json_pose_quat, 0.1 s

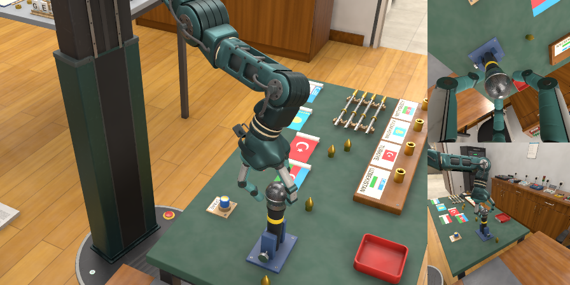R 615 -118 179, 21 19 -96, 70 65 29, 60, tips 0 -38 152, 33 19 152, -33 19 153. Camera 1041 -802 870, -54 61 -58, 75 66 -1
{"arm": {"position": [0.615, -0.118, 0.179], "rotation": [0.059, 0.397, 0.906, 0.132], "gripper": 0.060, "thumb": [0.000, -0.038, 0.152], "index": [0.033, 0.019, 0.152], "middle": [-0.033, 0.019, 0.153]}}

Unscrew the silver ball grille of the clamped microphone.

{"arm": {"position": [0.615, -0.117, 0.179], "rotation": [0.090, 0.608, 0.780, 0.114], "thumb": [0.000, -0.039, 0.152], "middle": [-0.033, 0.019, 0.152]}}
